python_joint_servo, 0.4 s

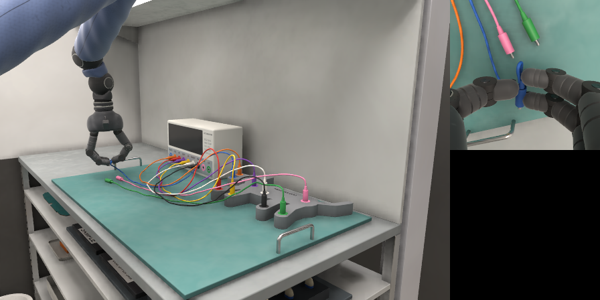R joints 129 13 -121 113 -57 25 41, 671 35 951, 4 0 -100, -82 57 -4, 3, tips 0 -19 159, 15 5 161, -15 9 161. Torso joints 554. Base. Camera -10 -1005 1230, 76 61 -19, 63 -78 0
arm.servo_j([2.250, 0.235, -2.116, 1.964, -0.996, 0.430, 0.717])
arm.gripper.move(0.003)
arm.move_thumb(0.000, -0.019, 0.159)
arm.move_index(0.015, 0.005, 0.161)
arm.move_middle(-0.015, 0.009, 0.161)
torso.move(0.554)
base.move(0.000, 0.000, 0.000)

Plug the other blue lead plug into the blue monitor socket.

arm.servo_j([2.188, 0.097, -2.173, 1.636, -1.149, 0.508, 1.043])
arm.gripper.move(0.000)
arm.move_thumb(0.000, 0.002, 0.146)
arm.move_index(0.015, -0.012, 0.150)
arm.move_middle(-0.015, -0.008, 0.150)
torso.move(0.553)
